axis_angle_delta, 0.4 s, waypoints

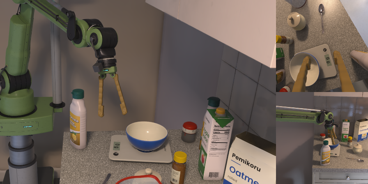R 723 432 177, 30 12 -95, -27 -94 -21, 67. Camera 1729 291 643, -91 21 -36, 19 98 7

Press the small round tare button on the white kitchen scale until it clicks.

position: -0.1 0.0 0.2; rotation: -0.36 -0.90 -0.24 0.2; gripper: 9.6
